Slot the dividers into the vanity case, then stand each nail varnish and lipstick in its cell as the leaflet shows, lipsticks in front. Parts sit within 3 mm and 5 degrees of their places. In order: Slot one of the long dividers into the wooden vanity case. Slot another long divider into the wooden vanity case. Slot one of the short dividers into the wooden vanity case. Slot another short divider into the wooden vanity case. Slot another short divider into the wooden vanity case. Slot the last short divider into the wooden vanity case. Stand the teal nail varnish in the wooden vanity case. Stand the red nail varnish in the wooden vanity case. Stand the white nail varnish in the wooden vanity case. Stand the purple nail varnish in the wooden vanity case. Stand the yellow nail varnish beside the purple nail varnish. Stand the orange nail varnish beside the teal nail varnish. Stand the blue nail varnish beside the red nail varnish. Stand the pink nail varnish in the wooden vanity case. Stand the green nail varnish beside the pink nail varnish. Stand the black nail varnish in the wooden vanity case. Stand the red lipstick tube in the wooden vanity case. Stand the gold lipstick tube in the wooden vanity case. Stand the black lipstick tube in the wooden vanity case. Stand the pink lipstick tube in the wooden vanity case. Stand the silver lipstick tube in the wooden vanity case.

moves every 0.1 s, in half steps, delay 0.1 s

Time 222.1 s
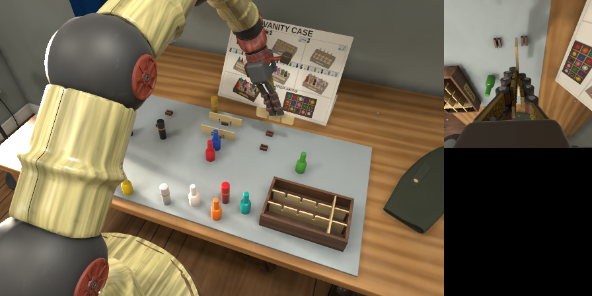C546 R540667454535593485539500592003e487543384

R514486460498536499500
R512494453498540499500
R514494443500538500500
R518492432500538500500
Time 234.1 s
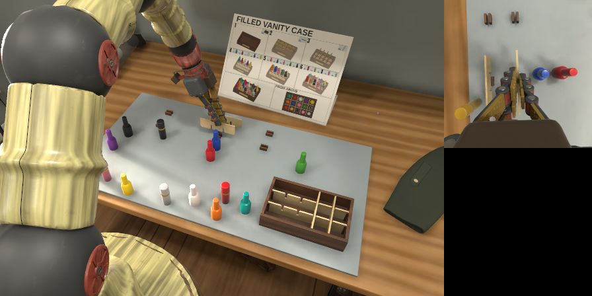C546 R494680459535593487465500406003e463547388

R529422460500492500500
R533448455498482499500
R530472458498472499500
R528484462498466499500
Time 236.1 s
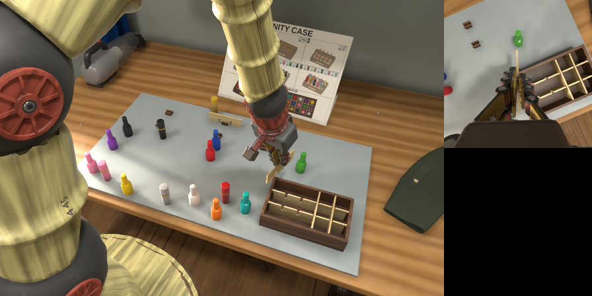C546 R539665400524593529577500436003e491508341

R541500441498464499500e561492481
R534504451498464499500e551504479
R528518455498472499500e548518482
R526534456500482500500e549530489
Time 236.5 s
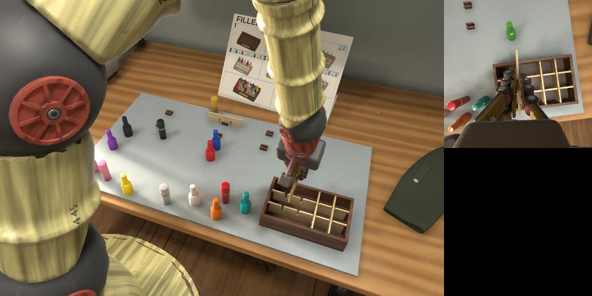C546 R547665388515593534591500459003e502506335

R518544471500492500500
R510538487
R500522496499500497500
hold
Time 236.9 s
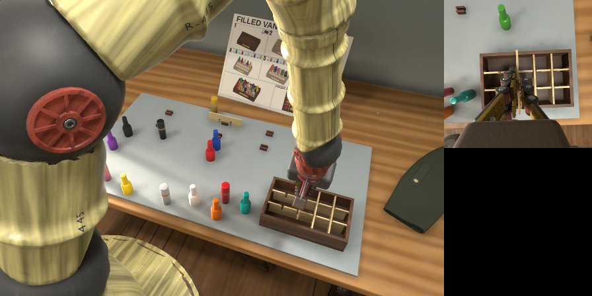C546 R551675383512593534594501465003e510513334

hold
hold
hold
hold
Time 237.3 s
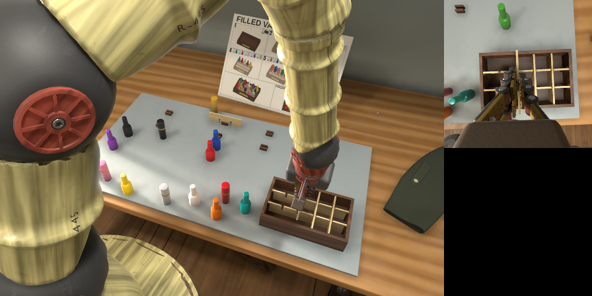C546 R551675383513593534594500465003e509514333

R496498499
R496498500502500501500
hold
hold
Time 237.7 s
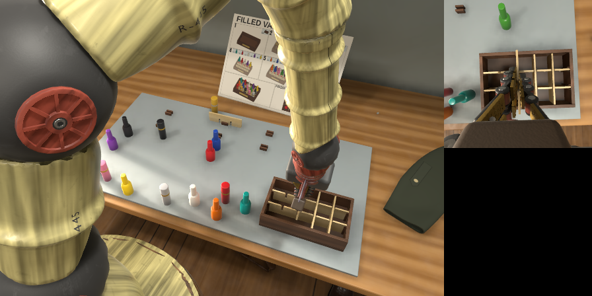C546 R550675383513593535594500465003e509514333

R498504499
R497510501
R497512501
R497512501
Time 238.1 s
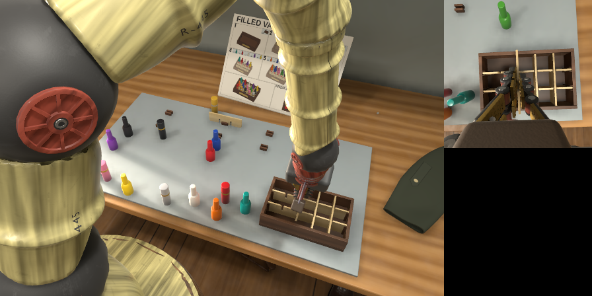C546 R550676383512593535594501465003e510515334

R496518499
R496522499
R498526499
R499532502
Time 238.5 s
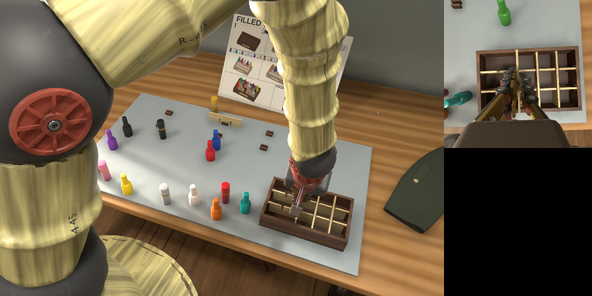C546 R550681383513593535594501465004e510519334

R501530503
R499524502
R498506499
hold
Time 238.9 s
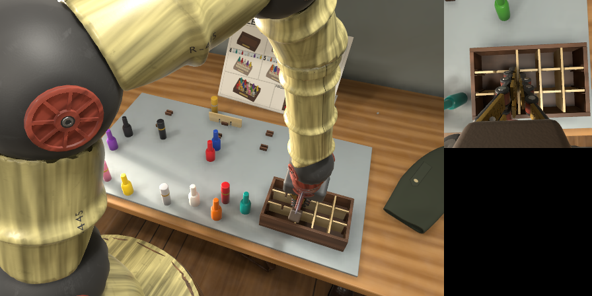C546 R550686383512593534594501465003e512524336

hold
R498498499500500500510
R498498499500500500507
hold
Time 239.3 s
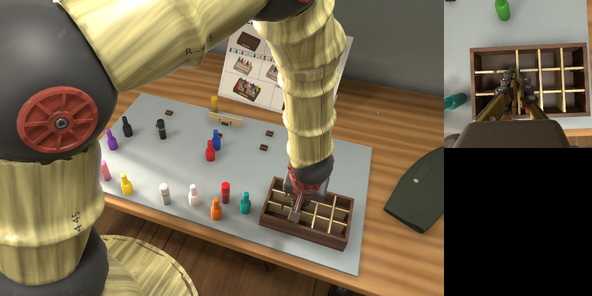C546 R550686383512593534594500465003e512525336

hold
hold
hold
hold
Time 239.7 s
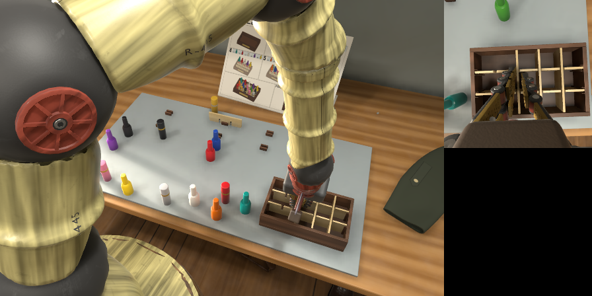C546 R550686383513593535594501465012e512525335

hold
R498476499
R497454501498498499513
R490438513498496493500
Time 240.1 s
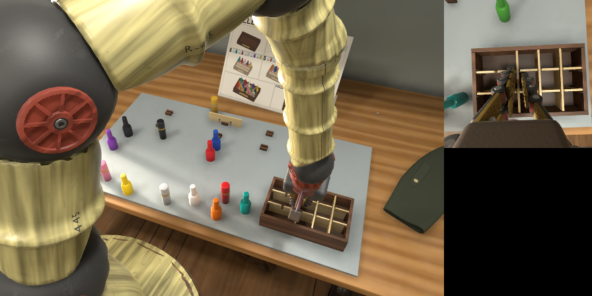C546 R550685383512593535594501465013e511523335

R481438527494492487500
R473458541490488483500
R471482553487484480500
R468498558483482478500
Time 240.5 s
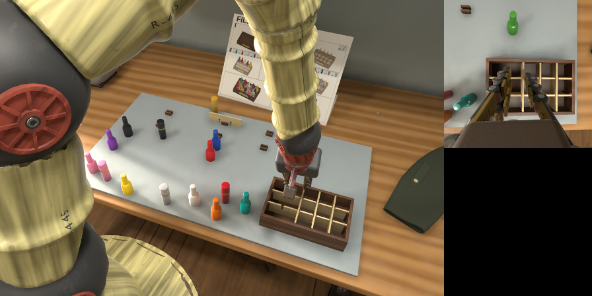C546 R547674390519593531595489472026e502515336

R468496560481482477500
R464496559478480480500
R466496560477480482500
R465498561474480485500
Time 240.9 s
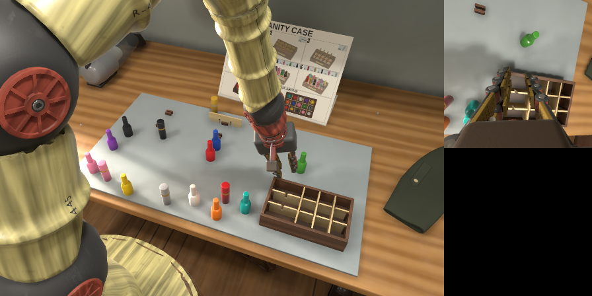C546 R540674403530593520595472489026e492517346

R467498562473480487500
R466498560473478492500
R464498559474476494500
R465496557474476496500
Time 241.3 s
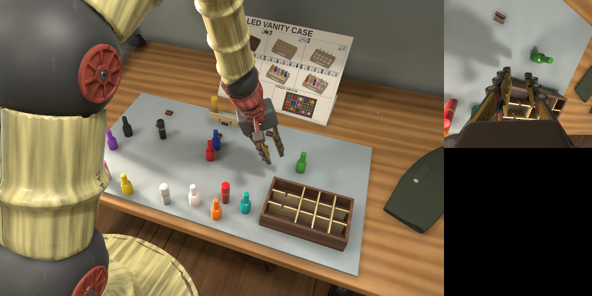C546 R533674417536593506593464510026e487518362

R466496558475476499500
R468498560476474501500
R468498560476472501500
R466498560477472504500
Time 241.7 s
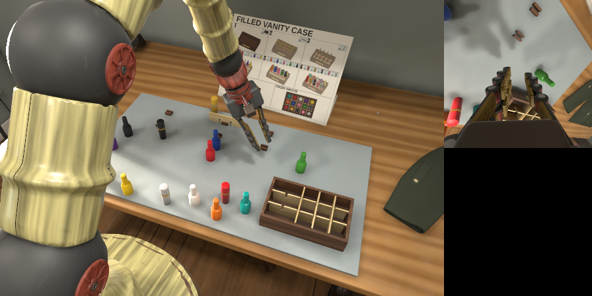C546 R525674430537593494588467534026e482523374

R466496560479472505500
R468496560483472506500
R466496560485470505500
R468498560485470505500
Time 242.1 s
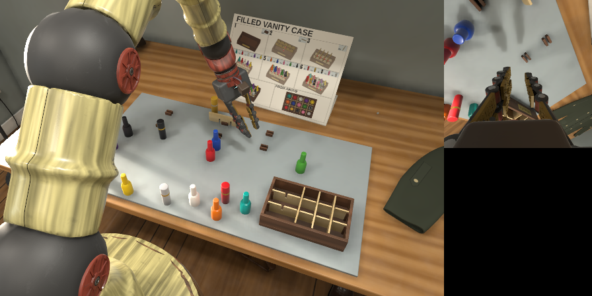C546 R519674442536593488581476554026e477530382

R466498560487470506500
R468496560488468504500
R468496560490468505500
R468496560490468505500
